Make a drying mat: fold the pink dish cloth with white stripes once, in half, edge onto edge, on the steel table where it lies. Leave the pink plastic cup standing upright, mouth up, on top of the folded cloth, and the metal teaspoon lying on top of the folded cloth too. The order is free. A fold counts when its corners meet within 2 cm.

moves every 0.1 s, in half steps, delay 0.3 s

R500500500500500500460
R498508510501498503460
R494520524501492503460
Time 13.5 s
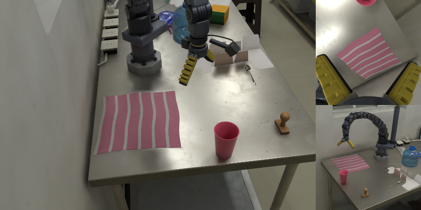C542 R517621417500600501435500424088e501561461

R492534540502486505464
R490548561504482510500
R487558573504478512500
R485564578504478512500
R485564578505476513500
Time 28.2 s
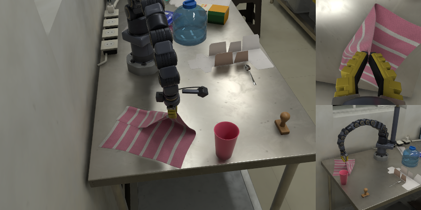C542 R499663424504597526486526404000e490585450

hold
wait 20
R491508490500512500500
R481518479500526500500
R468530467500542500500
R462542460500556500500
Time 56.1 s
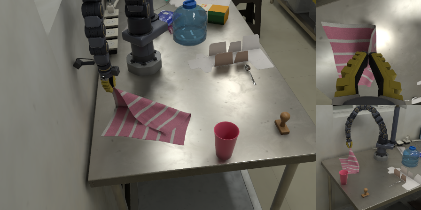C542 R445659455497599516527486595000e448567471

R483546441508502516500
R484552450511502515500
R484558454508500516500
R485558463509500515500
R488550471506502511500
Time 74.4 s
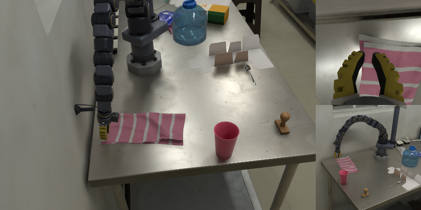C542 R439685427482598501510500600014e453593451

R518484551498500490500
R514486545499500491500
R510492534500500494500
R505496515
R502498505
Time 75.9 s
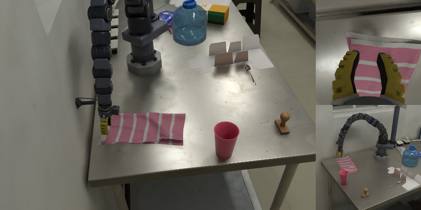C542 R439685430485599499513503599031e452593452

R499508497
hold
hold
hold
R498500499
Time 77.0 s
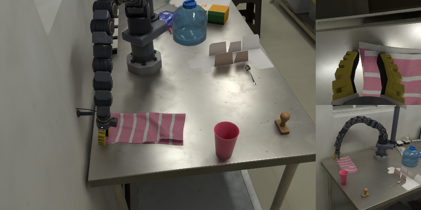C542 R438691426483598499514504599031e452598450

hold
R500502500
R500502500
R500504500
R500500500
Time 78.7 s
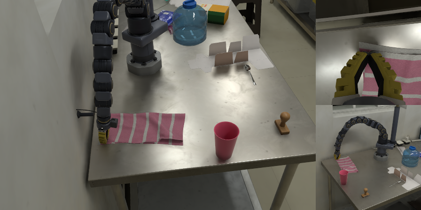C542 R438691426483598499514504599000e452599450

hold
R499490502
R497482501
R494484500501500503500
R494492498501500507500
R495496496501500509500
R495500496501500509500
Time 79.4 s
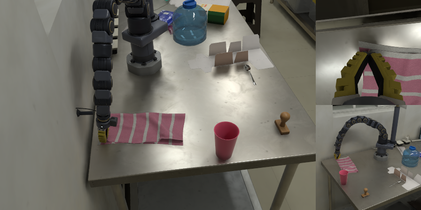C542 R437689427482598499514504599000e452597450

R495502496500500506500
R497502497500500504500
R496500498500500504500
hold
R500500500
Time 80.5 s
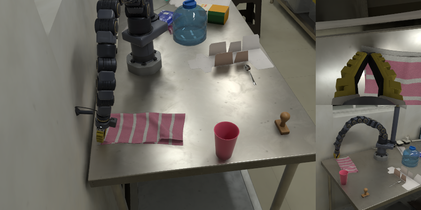C542 R436689426474597500513504599000e455597449

R502500501500500496500
R504502500500500494500
R504502500500500494500
R502502501500500496500
R502504501500500496500
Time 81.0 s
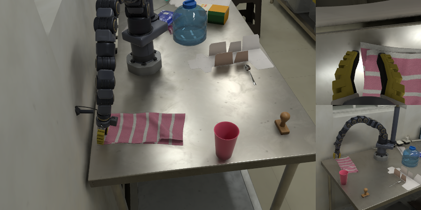C542 R437688426478598500514503599031e454596450

R502508501500500496500
R500512500
R500512500501500498500
R500508500
hold
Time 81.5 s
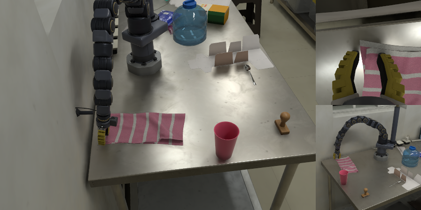C542 R438690426482598500514503599031e452598450

hold
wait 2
R500502500
hold
R500504500
hold
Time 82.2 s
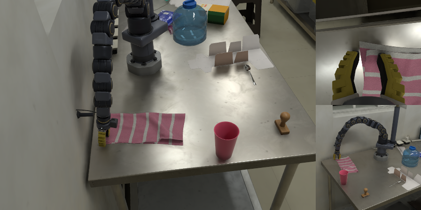C542 R438691426483599500514502599031e452599449

R500502500
R500500500
hold
hold
hold
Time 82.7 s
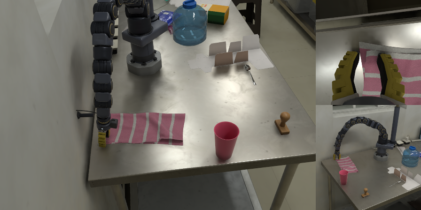C542 R438691426483599500514502599031e452599449

hold
hold
R500500500500500500469
hold
hold
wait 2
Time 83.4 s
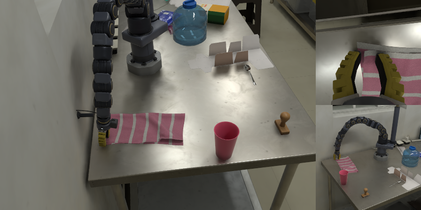C542 R438691426483599500514502599003e452599449

hold
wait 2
R500496500500500500529
R500492500
R500494500
hold
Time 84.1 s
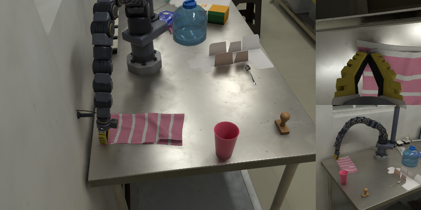C542 R438691426483599500514502599000e452599449

hold
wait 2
R500502500
R500504500
R500506500
R500506500
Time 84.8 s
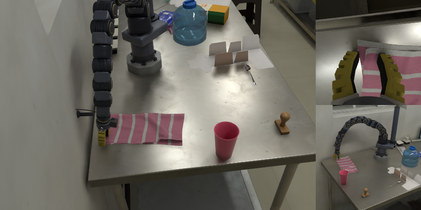C542 R438691426483599500514502599031e452598449

hold
hold
R500502500
hold
hold
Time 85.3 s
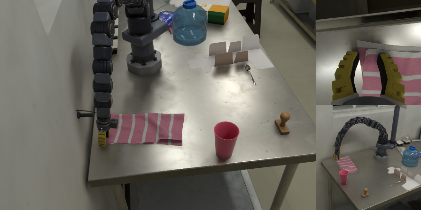C542 R438691426483599500514502599031e452599449

R500504500
hold
hold
R500504500500500500469
hold
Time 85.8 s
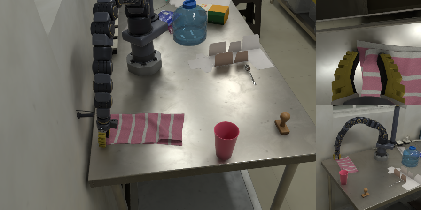C542 R438692426483599500514502599031e452599449

hold
hold
hold
hold
R499492502
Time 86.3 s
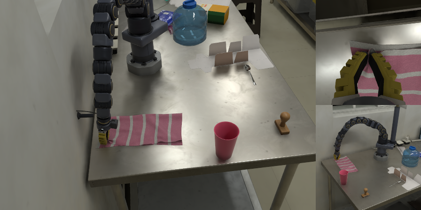C542 R438692426483599500514502599000e452599449

R500482500502500501500
R499482497506498502500
R499490497509498504500
R499496497509498504500
R499498497509496504500
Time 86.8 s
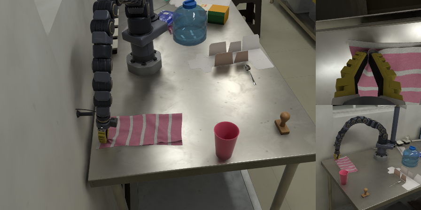C542 R438689426482598502513500599000e452597449

R499500497509496504500
R498500499511496505500
R497500497509498504500
R498498495509498504500
R499498497509496504500
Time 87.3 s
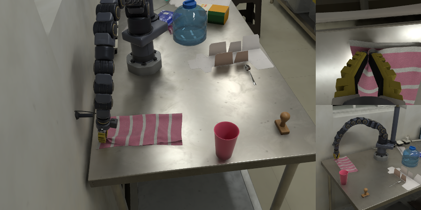C542 R437689425478597511510491599000e454599447

R499500497509496504500
R497500497509498504500
R497498497509498504500
R499500497509496504500
R500500500510496502500
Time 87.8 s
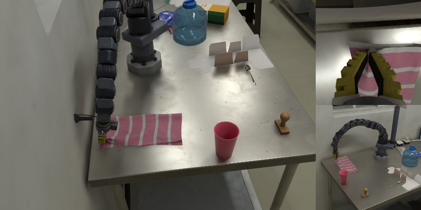C542 R437688425475595518508484598000e456601445

hold
R499498497502500501500
hold
hold
hold
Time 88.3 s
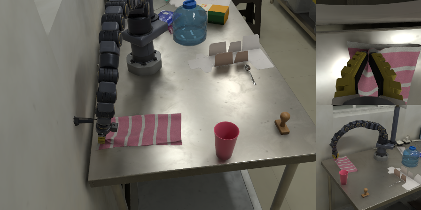C542 R436688424473593524506477597000e457604443

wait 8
R501502498502500501500
R499502497504502500500
R499502497506502500500
R501504498506502500500
R501504498506502500500
R498502499507502499500
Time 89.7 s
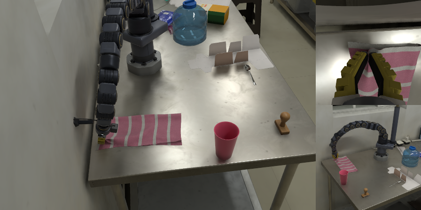C542 R436688424473593526508475597000e457606442

R501502498507502499500
R501502498506502500500
R499502497506502500500
R499502497506502500500
R499504497506502500500
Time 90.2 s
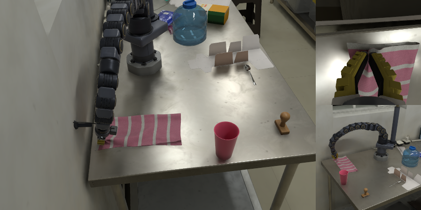C542 R436689423474591533509469595000e458610440

R500502500506502500500
hold
R501500498
hold
hold
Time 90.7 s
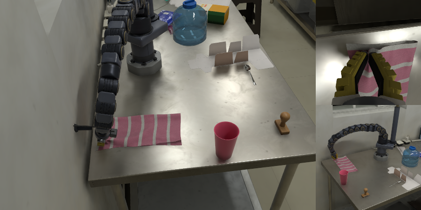C542 R436690423474589538511464592000e458613439

hold
R498500499500500500512
hold
hold
hold
hold
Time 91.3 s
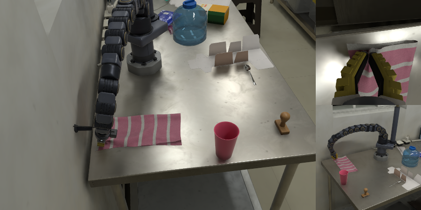C542 R436690422474589538511464593006e458613439

hold
R502500496496498500500
R501500492491496501500
R501500487489496500500
R501500487489496500500
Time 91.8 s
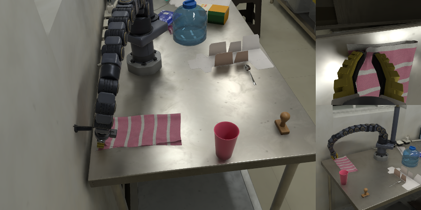C542 R436690422474589538511464593014e458613439

R502502490489496500500
R502502490489496500500
R502502490489496500500
R503498488487496499500
R509482493484496496500
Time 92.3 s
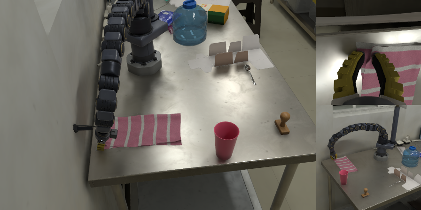C542 R436690419472592527507474596014e458610440

R518466503482496490500
R529460525481496483500
R535458545481496479500
R532470548486498481500
R523484538494498484500
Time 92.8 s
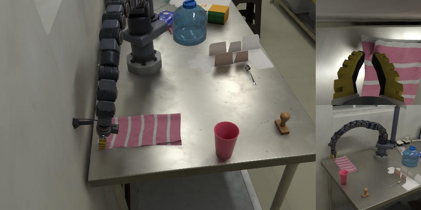C542 R440684420478597511502489599014e458598445

R512494522498500490500
R505498509499500497500
hold
hold
hold
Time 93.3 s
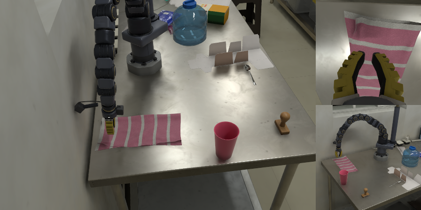C542 R446680428489599504500496600014e455588452

hold
R500498500500500500540
R500498500500500500540
R498500499500500500540
R498502499500500500524
R500500500
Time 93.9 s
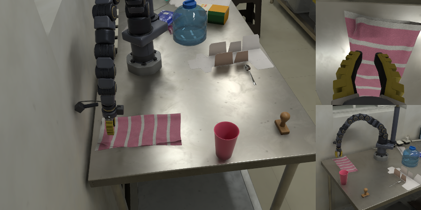C542 R446679428489599504500496600033e455588452

hold
hold
hold
R497502501502486501460
R493502501506468502460
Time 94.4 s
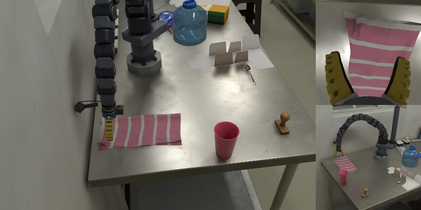C542 R446679428489599504500496600072e455588452

R490504502509448504460
R490504504512432503460
R488504504512422503464
R486504503513420505500
R487506505513418505500
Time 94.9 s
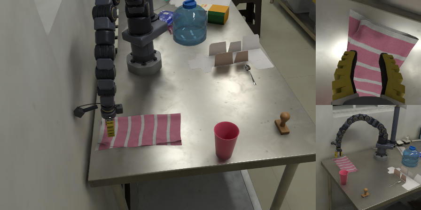C542 R444680429486599505464490593034e455589452

R488506504513420505500
R486504503513420505500
R486506503513420505500
R481516499512432507500
R476528494510450513500
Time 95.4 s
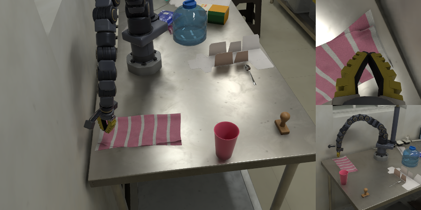C542 R440682430479598504414480548000e455590452

R476534490506472516500
R480534485503490514500
R488524478
R494512474498502504500
R498508478
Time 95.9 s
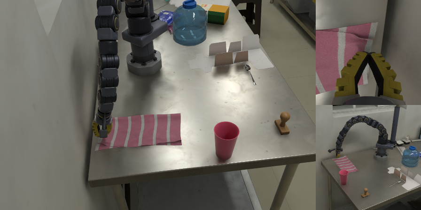C542 R434689428467595501405467501000e456598449

R500506480500500500500
R500504480
R501504483
R501504487
R501504487
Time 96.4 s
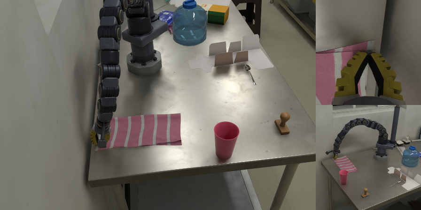C542 R433691422466594501406466502000e457602447

R499504491
hold
hold
hold
R501492503
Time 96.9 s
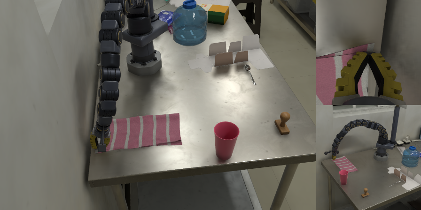C542 R433692419466594500406466502000e457604445

R502478501501500498500
R509468504500500489500
R517468507501500483500
R516474504501500483500
R511484505502500486500
R507492503
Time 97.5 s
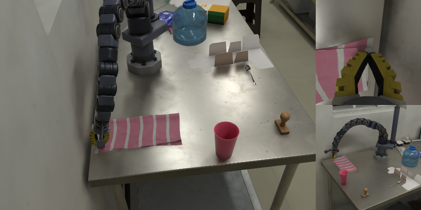C542 R435686419473596500404473502000e456598447

hold
hold
hold
R518494499
R541490500
R567488500499500497500
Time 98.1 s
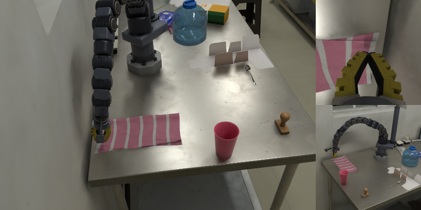C542 R437684420479598501402479501000e454595448

R589488500499500493500
R601492503499500491500
R606498505500500489500
R607500503500500489500
R607498503501500487500
